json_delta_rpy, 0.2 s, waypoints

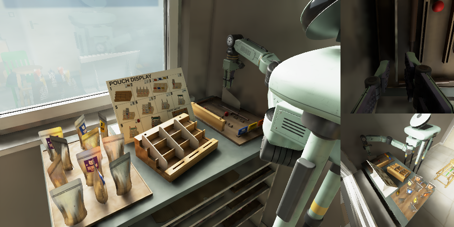R 776 -363 151, 0 1 -100, 0 100 1, 22. Base. Camera -19 571 585, 74 -48 -48, -55 -84 0

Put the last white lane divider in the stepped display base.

{"arm": {"position": {"x": 2.7, "y": -5.5, "z": -2.9}, "rotation": {"roll": -0.3, "pitch": -0.4, "yaw": -0.1}}}
